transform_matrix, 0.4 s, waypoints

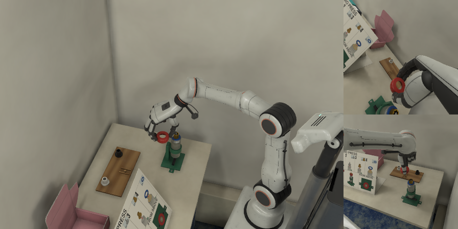R 594 -62 248, 1 -1 -100, 81 59 0, 51, tips 22 29 177, 34 102 178, 9 102 178, -14 60 80, -31 59 72. Base. Camera 24 1007 1593, 31 -63 -71, -88 -47 3
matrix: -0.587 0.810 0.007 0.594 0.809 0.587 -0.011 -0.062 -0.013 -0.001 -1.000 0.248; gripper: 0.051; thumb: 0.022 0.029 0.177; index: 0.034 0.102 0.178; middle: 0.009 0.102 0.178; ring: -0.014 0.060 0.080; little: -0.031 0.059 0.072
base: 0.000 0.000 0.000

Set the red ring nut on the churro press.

matrix: -0.447 0.895 -0.010 0.556 0.895 0.446 -0.021 -0.126 -0.015 -0.018 -1.000 0.252; gripper: 0.036; thumb: 0.022 0.049 0.173; index: 0.033 0.091 0.176; middle: 0.009 0.093 0.176; ring: -0.014 0.061 0.080; little: -0.030 0.059 0.072
base: 0.001 0.000 0.000
